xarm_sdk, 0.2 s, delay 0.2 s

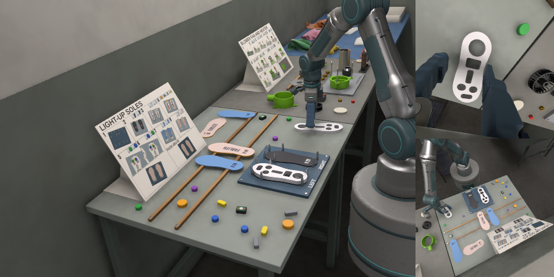R 497 -269 848, 4 -9 -100, 45 -89 10, 68. Base. Camera -283 1122 1594, 63 -62 -46, -73 -67 -10
arm.set_servo_cartesian([496.8, -268.7, 847.8, 174.4, 0.0, 27.0])
arm.set_gripper_position(643)
base.move(0.0, 0.0, 0.0)

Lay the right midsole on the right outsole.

arm.set_servo_cartesian([495.2, -268.0, 841.2, 173.5, 0.0, 27.0])
base.move(0.1, -0.1, 0.0)
